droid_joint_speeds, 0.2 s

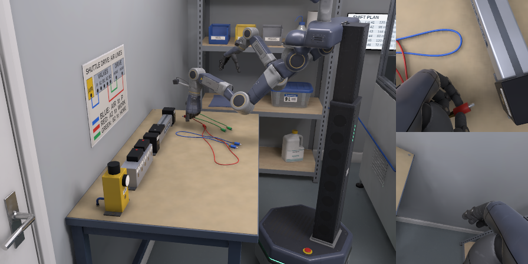R joints -50 59 41 95 -42 -97 -10, 545 -62 226, 0 0 -100, 100 0 0, 96, tips 15 -12 123, 21 106 124, 4 106 125, -13 107 122, -28 104 102. L joints 31 50 -44 65 23 -100 140, 600 298 37, 47 -32 -82, 49 -68 54, 1, tips 15 -37 105, 18 -59 107, 7 -46 61, -10 -44 54, -22 -43 50. Torso joints 628. Base. Camera -454 1845 725, 50 -78 -38, -84 -54 0

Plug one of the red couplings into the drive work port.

[0.00, 0.00, 0.00, 0.00, 0.00, 0.00, 0.00, 0.00, 0.000, 0.000, 0.000, 0.000, 0.000, 0.000, 0.000, 0.000, 0.000, 0.000, 0.000, 0.000, 0.000, 0.000, 0.000, 0.00, 0.00, 0.00, 0.00, 0.00, 0.00, 0.00, 1.00, 0.000, 0.000, 0.000, 0.000, 0.000, 0.000, 0.000, 0.000, 0.000, 0.000, 0.001, 0.005, 0.000, 0.000, 0.000, 0.000, 0.000, 0.000, 0.00]
